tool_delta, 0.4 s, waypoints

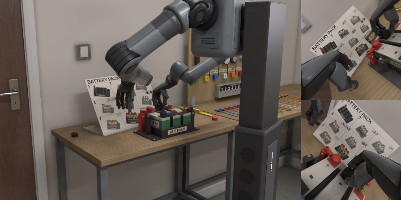R 49 413 1725, 1 100 0, -79 0 61, 23, tips 17 26 124, 25 66 125, 6 65 125, -14 58 121. L -108 383 1564, -1 100 1, 38 1 -93, 45, tips 17 -16 124, 26 -77 125, 6 -78 124, -15 -77 121. Base. Camera 538, 0 22 98, 100 0 0

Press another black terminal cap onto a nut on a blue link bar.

R500499509500500500485t503524493i499487496m500490496r499501500 L500500500500500500499t500500500i500500500m500499500r500500500 B500500500
